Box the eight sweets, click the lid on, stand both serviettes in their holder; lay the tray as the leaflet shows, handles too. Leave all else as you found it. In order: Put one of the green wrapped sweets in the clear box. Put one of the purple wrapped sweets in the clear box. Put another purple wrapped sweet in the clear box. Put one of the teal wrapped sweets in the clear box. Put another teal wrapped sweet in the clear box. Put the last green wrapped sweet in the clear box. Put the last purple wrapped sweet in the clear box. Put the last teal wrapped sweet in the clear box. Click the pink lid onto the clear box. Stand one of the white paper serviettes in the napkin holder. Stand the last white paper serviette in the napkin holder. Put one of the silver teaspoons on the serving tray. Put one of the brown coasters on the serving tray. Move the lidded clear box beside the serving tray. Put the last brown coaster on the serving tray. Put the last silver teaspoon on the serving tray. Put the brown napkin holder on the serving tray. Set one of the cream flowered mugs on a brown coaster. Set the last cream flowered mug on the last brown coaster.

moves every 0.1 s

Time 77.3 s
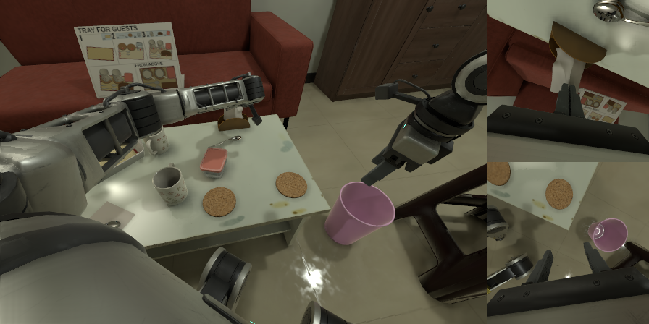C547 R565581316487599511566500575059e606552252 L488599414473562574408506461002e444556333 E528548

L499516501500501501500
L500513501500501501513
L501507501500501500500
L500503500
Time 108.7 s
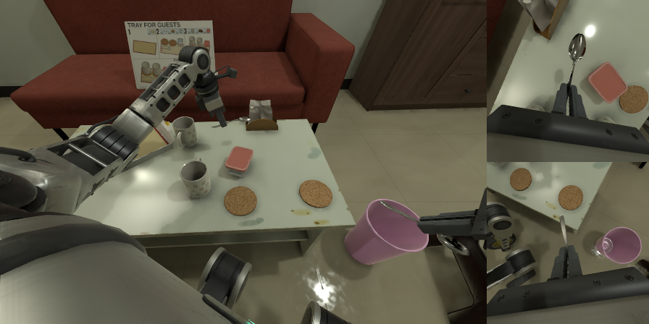C547 R580587290470589534575500567004e619553204 L477600383524597509531501405007e429571322 E528548

L433495482499494500500
L432499482499493500500
L432499482499493500500
L432499482500493500500
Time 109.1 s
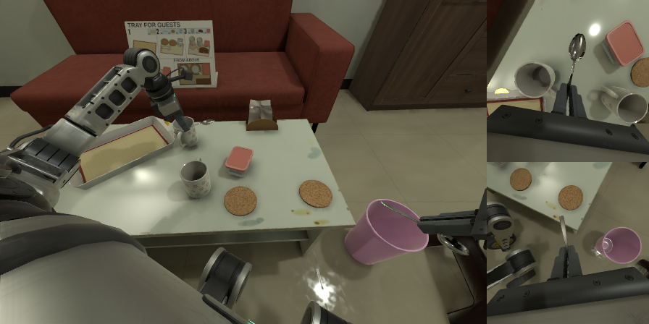C547 R580587290470589534575500567004e619553204 L447599375524596511541501409007e405569310 E528548

L432498482500493501500
L433498483499493501500
L433499483499494500500e480501467
L432499483500493500500
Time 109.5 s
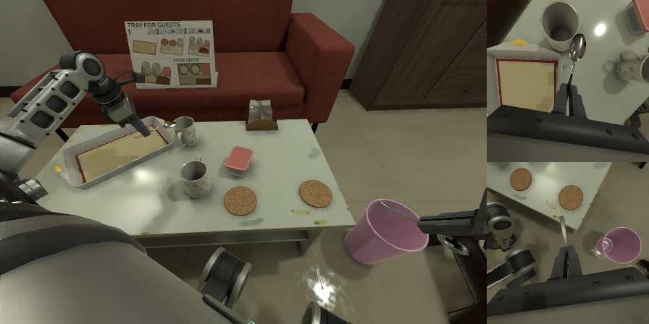C547 R580587290470589534575500567004e619553204 L418598368523596514550501413007e390564294 E528548

L431500482500493501500
L432500482499493501500
L432504482499492501500
L434514483500493501500
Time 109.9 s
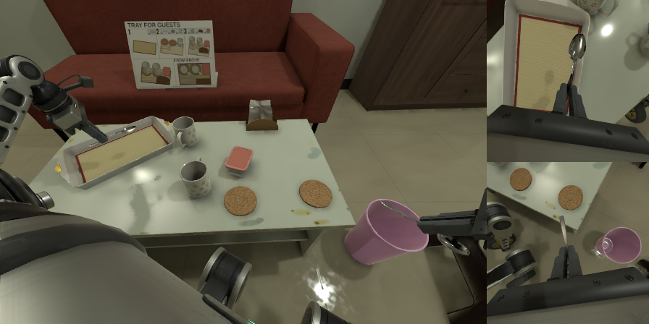C547 R580587290470589534575500567004e619553204 L388598360520597516559501419007e387567284 E528548

L440525484500494501500
L459534489499495500500
L479536494
L492524497
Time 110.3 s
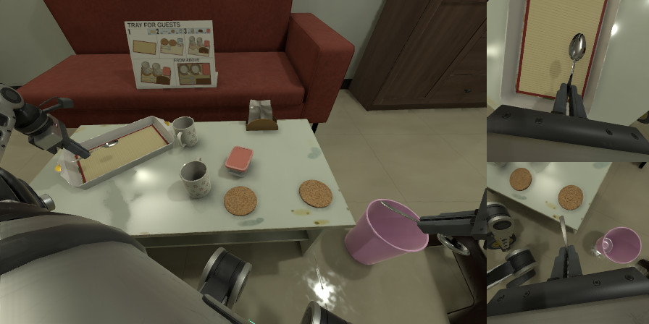C547 R580587290470589534575500567004e619553204 L373612356520597516563500423007e387569280 E528548

L498509498
hold
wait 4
L501501500
hold
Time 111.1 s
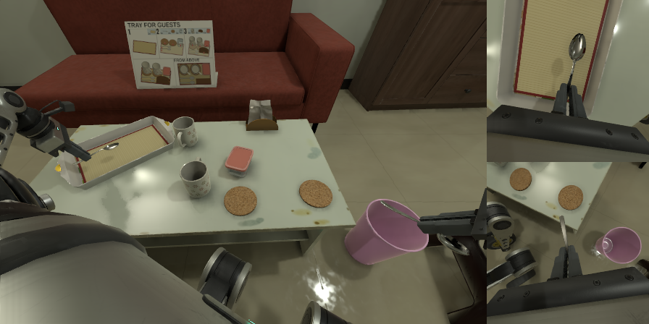C547 R580587290470589534575500567004e619553205 L373613356520597517563500423007e388570280 E528548

hold
hold
L499513500
L499525500
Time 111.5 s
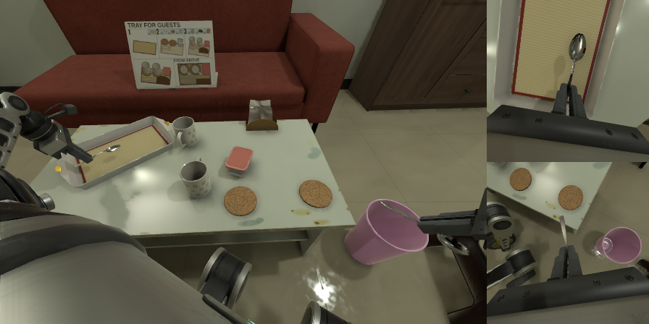C547 R580587290470589534575500567004e619553205 L373617356520597516563500423007e388570280 E528548

L500526500
L500520500
L499514500500499500500
L500509500500499500511
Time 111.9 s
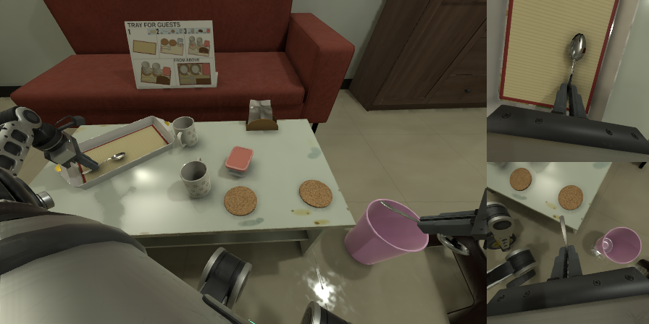C547 R580587290470589534575500567004e619553204 L373625356520597516564500423007e390573280 E528548

L500505500
hold
hold
L500497500
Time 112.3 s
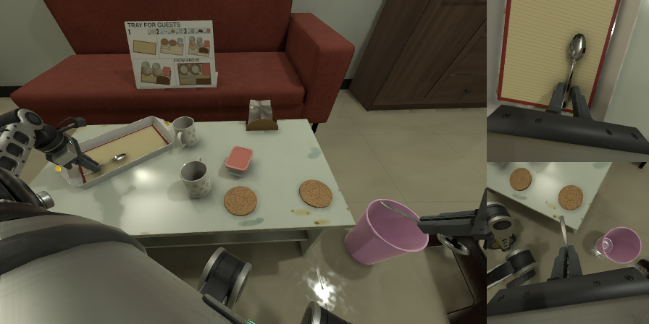C547 R580587290470589534575500567004e619553204 L373625356520597517564500423018e390573280 E528548

L498484497
L497469494500499500506
L506456490499495501500
L520451487497491502511
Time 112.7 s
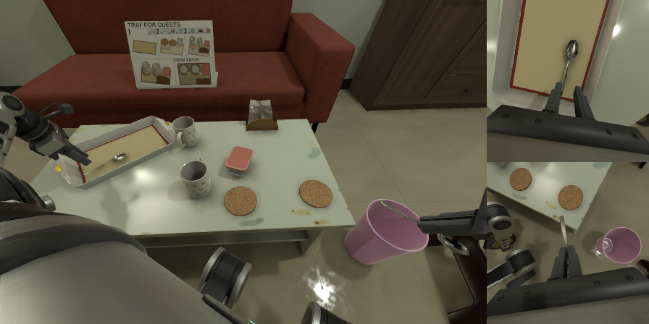C547 R580587290470589534575500567004e619553205 L375610352517597517568501427034e388571277 E528548

L538462486496486504500e497499486
L553478486494481505511e492492485
L562490487493479504500e489484491
L565496487493480503510e491483503
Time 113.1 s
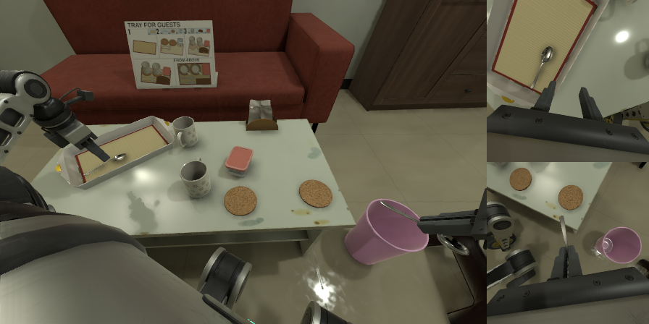C547 R580587290470589534575500567004e619553205 L398601347506599512585501448055e385568272 E528548

L566498487493480502500e492478514
L567499487492479502511e494476526
L567499488492479501500e499476536
L563498488492480501511e503471543
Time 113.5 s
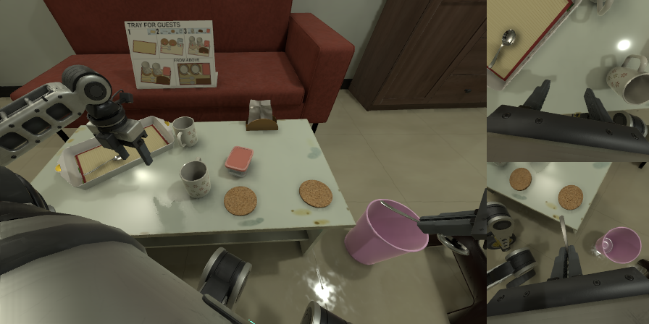C547 R580587290470589534575500567004e619553205 L426600342499600502597501476077e383558282 E528548

L550498489494484500500
L538499492495488499500
L533499494496490499500
L530498495496490500510
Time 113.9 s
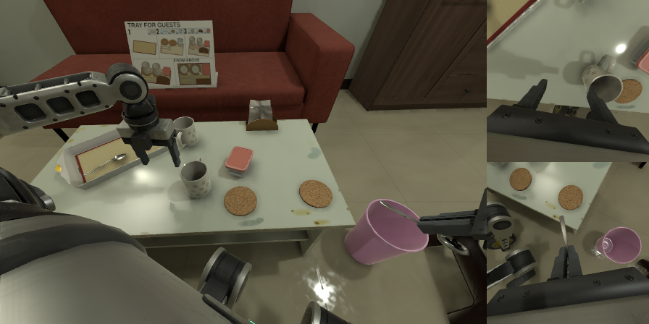C547 R580587290470589534575500567004e619553204 L441599338499600496600501492077e385543297 E528548

L533498494496489499500e521424535
L538498493495487499500e534434536
L543500492494486499511e541454535
L550498492494484498500
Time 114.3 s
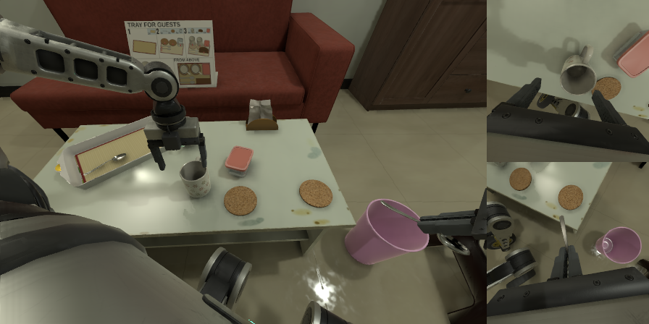C547 R580586290470589534575500567004e619553205 L460598335500599487599501513098e398514313 E528548

L560498490493481498510
L566503489493480497500
L566511489493480496500
L552520492494484497500
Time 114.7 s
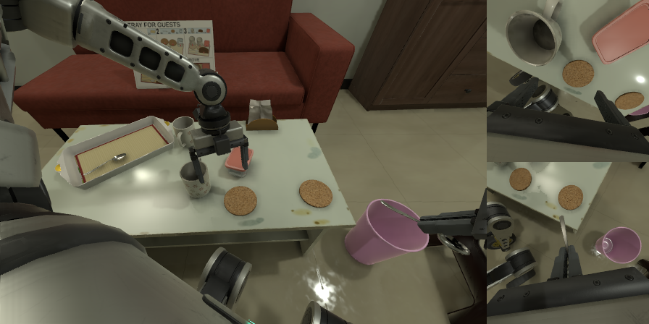C547 R580586290470589534575500567004e619553205 L484600330507598479593501538108e422507327 E528548

L532528496497490498500
L516523499499495498500
L506510501
L501502501
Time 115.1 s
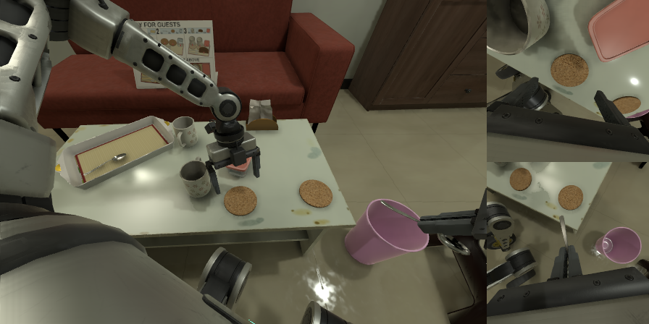C547 R580586290470589534575500567004e619553205 L493609329511597477589501546108e432510331 E528548

hold
hold
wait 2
L500499501
hold
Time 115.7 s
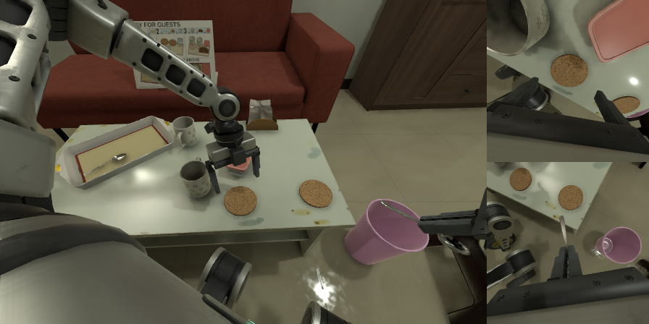C547 R580586290470589534575500567004e619553205 L493609329511597477589501546108e432510331 E528548

hold
L500501500500497500500
L499505499498485498500
L498509498496472497500
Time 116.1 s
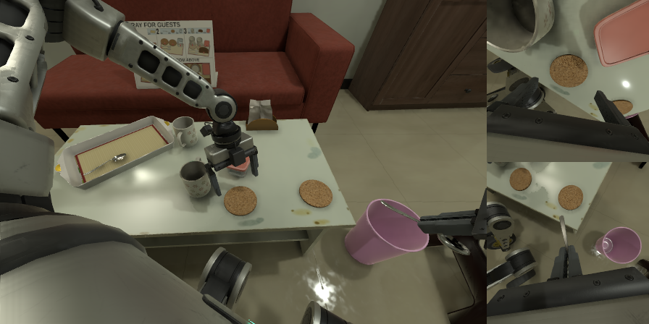C547 R580586290470589534575500567004e619553205 L493610329517596477580500560108e430511331 E528548

L497513497495461495500
L498516497495456494500
L501522497496462494500e501501501
L505527497498471495500e526498507
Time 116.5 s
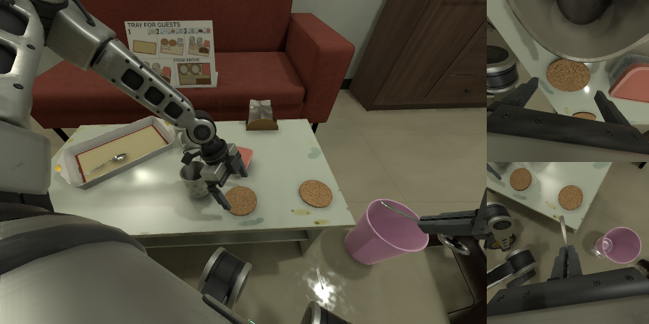C547 R580586290470589534575500567004e619553205 L493619328536592487534500594108e427512330 E528548

L507524497499484497500
L507516498
L505512499
L504509499
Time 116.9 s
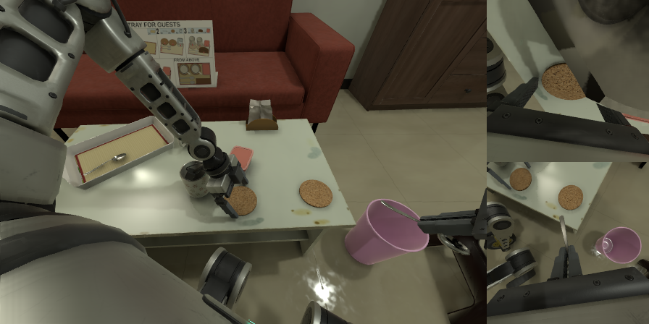C547 R580586290470589534575500567004e619553205 L495626327538592490526500597108e439512333 E528548

hold
hold
L500500500
hold
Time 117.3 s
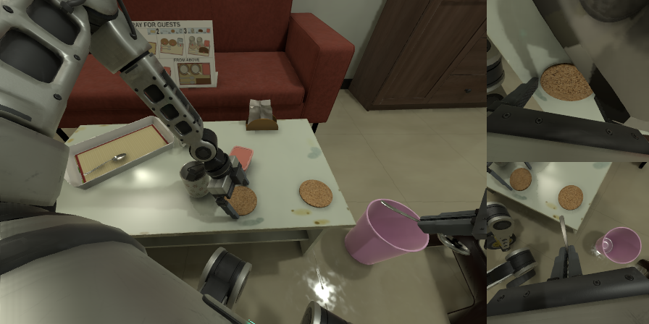C547 R580586290470589534575500567004e619553205 L496626327538592490526500597108e441512333 E528548

L500501500500500500487
Le505498500
L500498499
L500484499
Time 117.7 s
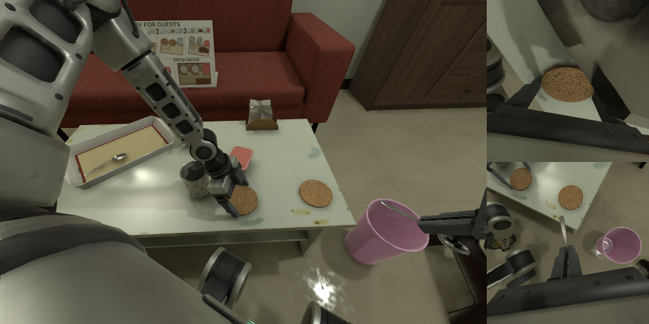C547 R580586290470589534575500567004e619553205 L496625326538592490526500597098e443511333 E528548

L498468500500501501500
L493452503500505501496
L485443505500510500500
L471446508500519500500
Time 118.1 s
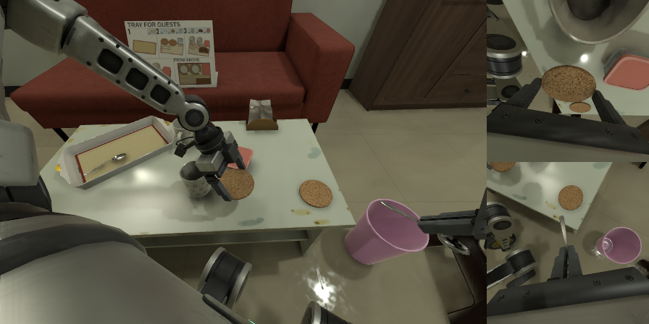C547 R580586290470589534575500567004e619553205 L491604328537592486536499593098e421506326 E528548

L457457511500529500500
L445476514499537500500
L438493517499542500500
L434502519500543501500
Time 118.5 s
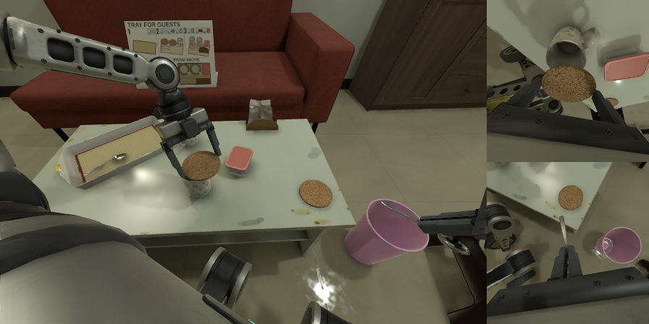C547 R580586290470589534575500567004e619553204 L470595334527592470575499566098e400515315 E528548

L432504519500543501500
L431505520500544501500
L431506521501544501500
L430506522501544502500
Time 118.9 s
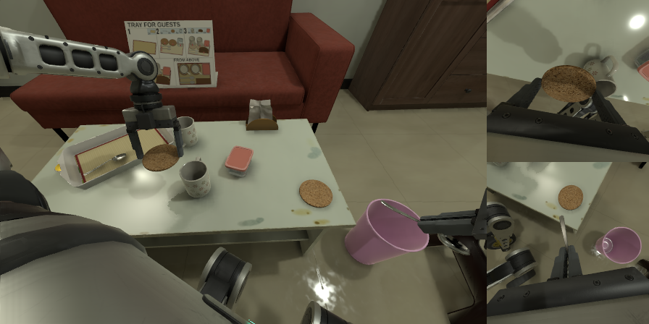C547 R580586290470589534575500567004e619553205 L437597343500592461600499498098e396519312 E528548

L430506523500544502500
L431506524500544502500
L431505524501544501500
L431505525501544501500
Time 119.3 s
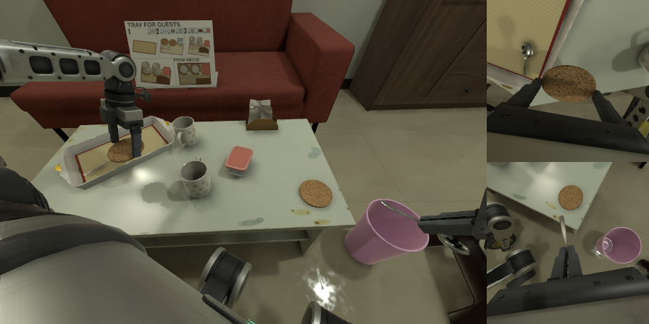C547 R580586290470589534575500567004e619553205 L407599353477592469578499437098e393522309 E528548

L431505526501544502500
L432505526501544502500
L433506526501544501500e483542477
L435511526501543502500e489538479
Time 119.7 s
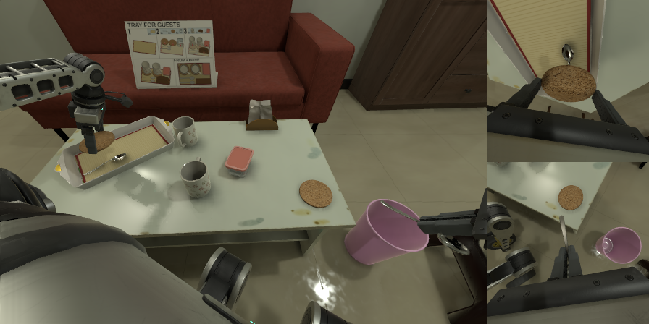C547 R580587290470589534575500567004e619553204 L379602364464593491523500403098e386536300 E528548

L438517523501539503500e494526485
L455524518501529502500e498511494
L473527511501517502500e501499502
L487517506500508502500e503496506
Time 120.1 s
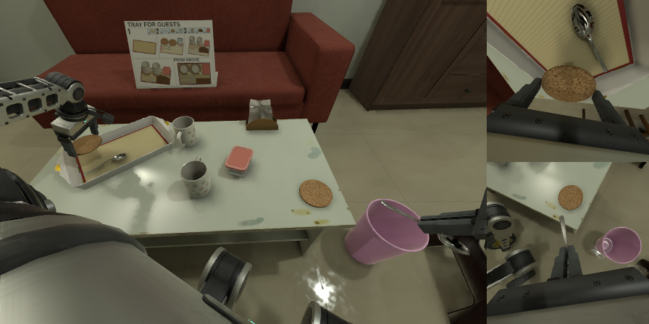C547 R580586290470589534575500567004e619553204 L362612370461592505486500401098e385541297 E528548

Le502498503
hold
hold
L499500500
hold
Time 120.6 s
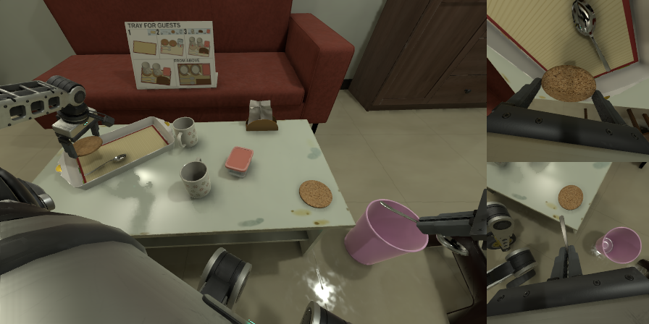C547 R580587290470589534575500567004e619553204 L362613370461592506485500401098e385541298 E528548

hold
L499500499
hold
hold
